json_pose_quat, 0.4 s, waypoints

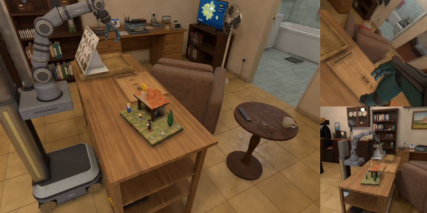R 494 27 374, -22 -1 -97, 97 4 -22, 49, tips 12 8 105, 18 71 106, 4 70 106. Base. Camera 187 -1235 752, 39 72 -58, 89 -45 4
{"arm": {"position": [0.494, 0.027, 0.374], "rotation": [0.078, -0.689, -0.716, 0.081], "gripper": 0.049, "thumb": [0.012, 0.008, 0.105], "index": [0.018, 0.071, 0.106], "middle": [0.004, 0.070, 0.106]}, "base": [0.000, 0.000, 0.000]}

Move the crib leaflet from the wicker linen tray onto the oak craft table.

{"arm": {"position": [0.494, 0.025, 0.374], "thumb": [0.013, 0.008, 0.105], "middle": [0.004, 0.071, 0.106]}, "base": [-0.002, 0.031, 0.000]}
